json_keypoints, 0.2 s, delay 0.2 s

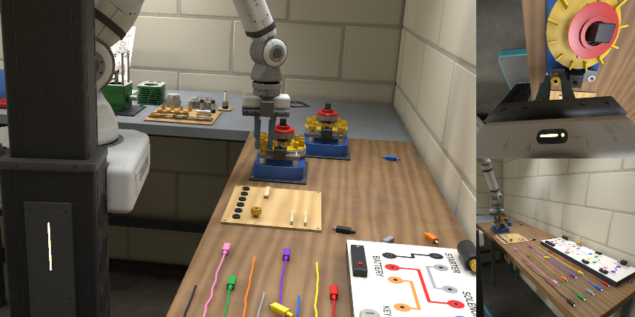R 262 -388 82, 0 0 -100, 2 -100 0, 20. Base. Camera -1195 -299 473, 96 -2 -28, -1 -100 4
{"arm": {"points": [261.7, -387.7, 202.1, 261.2, -367.8, 82.1, 261.9, -407.8, 82.1]}, "base": [0.0, 0.0, 0.000]}

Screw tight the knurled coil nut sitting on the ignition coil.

{"arm": {"points": [261.8, -387.9, 201.9, 269.6, -381.8, 81.9, 253.6, -393.9, 81.9]}, "base": [-0.2, 0.0, 0.000]}
